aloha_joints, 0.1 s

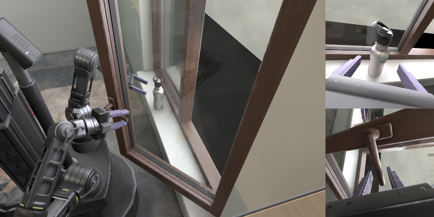R joints -59 -57 8 140 -38 58 -59, 282 -86 864, 80 44 -41, 32 26 91, 42. L joints -47 26 -109 130 -91 -68 47, 469 403 615, 82 -25 -51, -29 -96 0, 102. Torso joints 136. Camera 255 -744 1516, 20 70 -68, 96 -28 0
[-0.828, 0.452, -1.901, 2.266, -1.581, -1.191, 0.822, 0.92, -1.031, -0.994, 0.134, 2.447, -0.670, 1.006, -1.031, 0.38, 0.136]

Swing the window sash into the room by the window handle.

[-0.829, 0.453, -1.902, 2.266, -1.581, -1.192, 0.823, 0.92, -1.036, -1.003, 0.141, 2.439, -0.662, 1.024, -1.037, 0.38, 0.136]
